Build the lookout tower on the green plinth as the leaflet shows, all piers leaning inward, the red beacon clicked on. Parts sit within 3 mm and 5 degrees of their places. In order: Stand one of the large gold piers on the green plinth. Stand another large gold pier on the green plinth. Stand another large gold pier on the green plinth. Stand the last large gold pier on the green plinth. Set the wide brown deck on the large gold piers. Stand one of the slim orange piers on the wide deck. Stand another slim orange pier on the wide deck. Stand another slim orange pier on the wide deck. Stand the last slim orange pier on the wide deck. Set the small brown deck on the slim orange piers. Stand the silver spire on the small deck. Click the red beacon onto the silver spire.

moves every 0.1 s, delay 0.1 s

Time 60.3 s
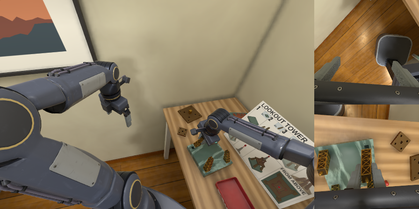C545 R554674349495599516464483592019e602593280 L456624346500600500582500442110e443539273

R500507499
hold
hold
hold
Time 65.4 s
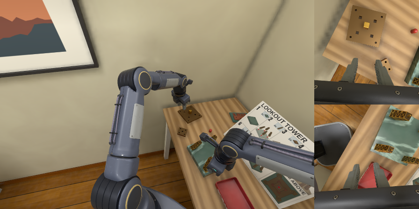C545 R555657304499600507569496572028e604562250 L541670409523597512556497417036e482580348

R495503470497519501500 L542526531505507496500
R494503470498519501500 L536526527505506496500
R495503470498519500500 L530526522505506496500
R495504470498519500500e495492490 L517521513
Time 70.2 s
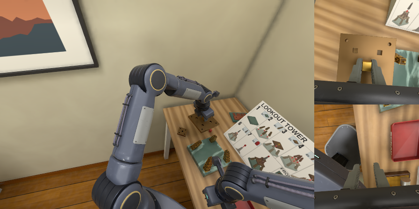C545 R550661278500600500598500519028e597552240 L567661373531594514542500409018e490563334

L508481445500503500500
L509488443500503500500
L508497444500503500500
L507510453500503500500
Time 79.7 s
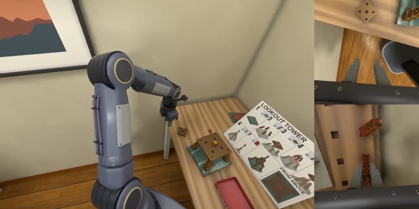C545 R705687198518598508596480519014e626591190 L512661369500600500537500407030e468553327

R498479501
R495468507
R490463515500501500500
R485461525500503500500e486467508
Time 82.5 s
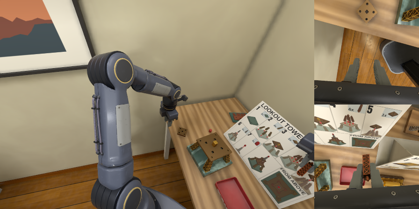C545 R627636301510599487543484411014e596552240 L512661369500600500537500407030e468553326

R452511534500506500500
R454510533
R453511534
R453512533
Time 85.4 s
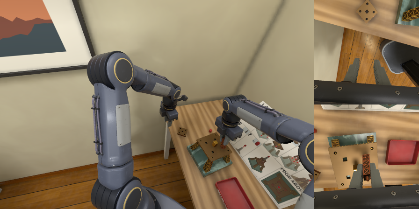C545 R578659337510599486536484408014e581566275 L512661368500600500537500407030e468553326

R500506499
R500506498
R500505498
hold
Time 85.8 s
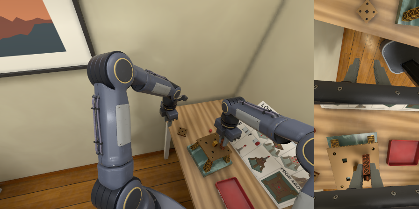C545 R578661337510599486536484408014e581567276 L512661368500600500537500407030e468553326

hold
R500501499500500500510
R500501499500500500508
hold
hold
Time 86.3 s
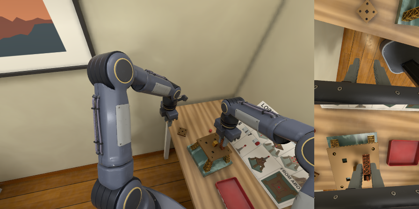C545 R578662337510599486536483408024e581568276 L512661369500600500537500407030e468553326

R500498498
R498488499
R496477500501500500504
R499464498
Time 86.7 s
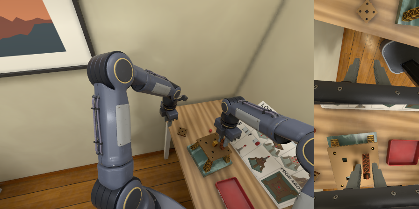C545 R577657337510599487536484408022e581566275 L512661368500600500537500407030e468553326

R505455494e503485484
R520457485500501499500
R535470476
R545479470500501499500
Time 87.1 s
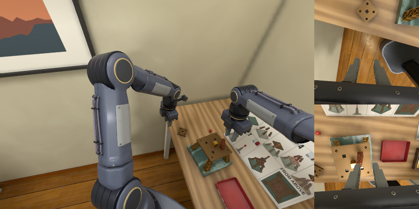C545 R585642333511599487535484408026e584559266 L512661368500600500537500407030e468553326

R548483468500502499500
R548487468
R548489467500502499500
R548491468501501498500
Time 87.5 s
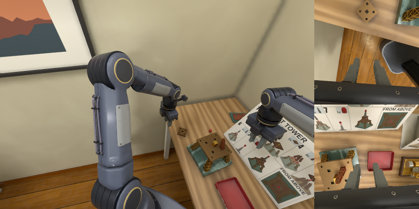C545 R604636320511599487533484407026e590554253 L512661369500600500537500407030e468553326

R548492467501501498500
R548493467500502499500
R548494467500502499500e513500478
R547495468e513501479
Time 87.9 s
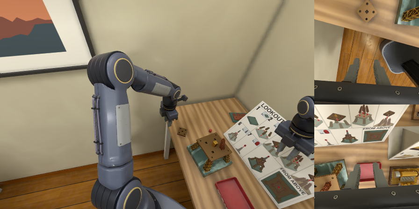C545 R624633307513598488530484406026e594552243 L512661369500600500537500407030e468553326

R548496466500501498500
R547497466500502498500
R546499465
R545501464501502499500
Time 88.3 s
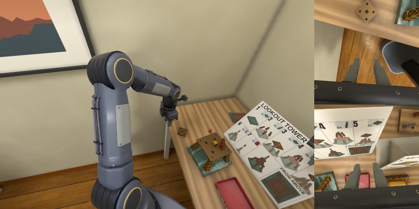C545 R644632293514598488528484405026e599552235 L512661369500600500537500407030e468553326

R543503462501501498500
R541507461501501498500
R540511459500501498500
R538516460500502498500
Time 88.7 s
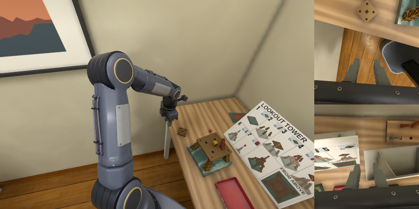C545 R661635278516598488526484405026e602553229 L512661369500600500537500407030e468553326

R536518461
R536520460501502499500
R535521460
R535523460501501498500
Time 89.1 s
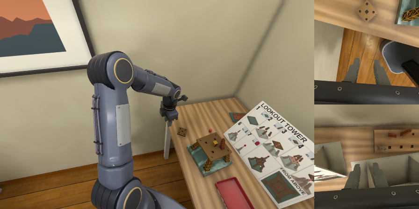C545 R677644262517598489524485404026e608557225 L512661369500600500537500407030e468553326

R534524461501501498500
R533526461500502498500e520520490
R531528463500502498500
R528530466
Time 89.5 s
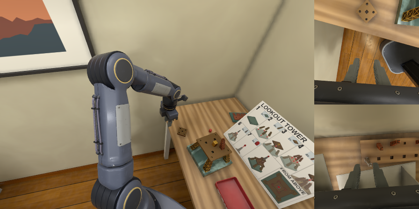C545 R691655246519598489521485403026e615565221 L512661369500600500537500407030e468553326

R524531469501501499500
R517531476501501499500
R511531482501501498500
R505525489
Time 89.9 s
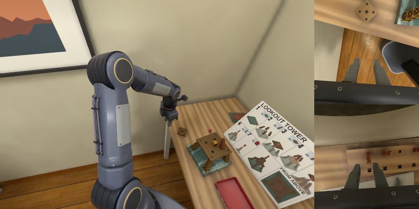C545 R699668236520598490520486403026e622573219 L512661369500600500537500407030e468553327

R501518493
R499509498
hold
hold
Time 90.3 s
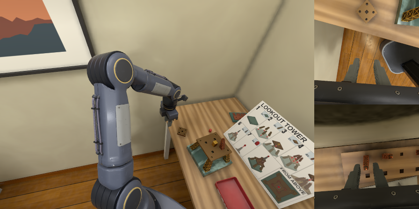C545 R699674234520597490520486403026e623576219 L512661369500600500537500407030e468553326

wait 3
R498498501
R497498501
hold
hold
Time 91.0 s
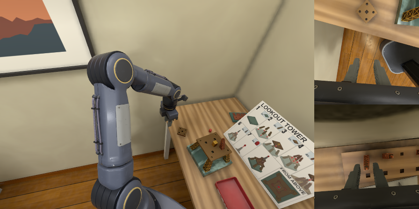C545 R699673235520597490520486403026e623575219 L512661369500600500537500407030e468553326

hold
R499510498
R499521497500501500500
R498529496
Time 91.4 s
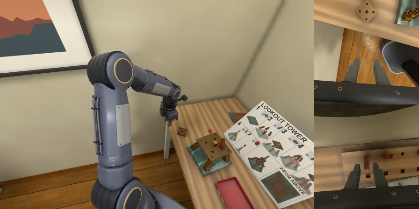C545 R699677234520597490519486403026e625577219 L512661369500600500537500407030e468553326

R498527496
R498521496
R499513497
hold
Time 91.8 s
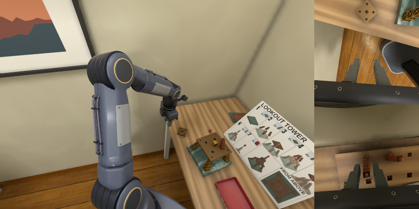C545 R699687233520597490519486403026e627582220 L512661369500600500537500407030e468553326

hold
hold
R498499500500500500474
hold
hold
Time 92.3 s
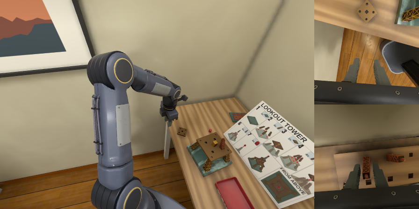C545 R698687233520597490519486403026e627582220 L512661369500600500537500407030e468553326

hold
hold
hold
R499494500
R499485500
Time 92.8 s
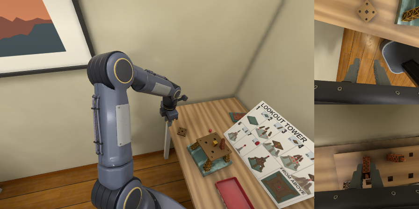C545 R698687233520597490519486403013e627582220 L512661369500600500537500407030e468553326

R500473502
R500464505
R500460510
R497461514
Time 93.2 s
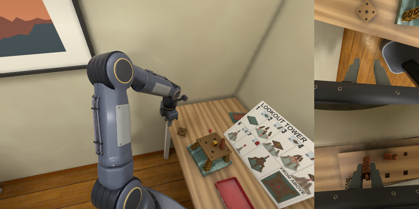C545 R699676234520597490519486403013e623576220 L512661369500600500537500407030e468553327

R493461519
R487460524
R480461528500498500500
R473463531500496501500e482477503
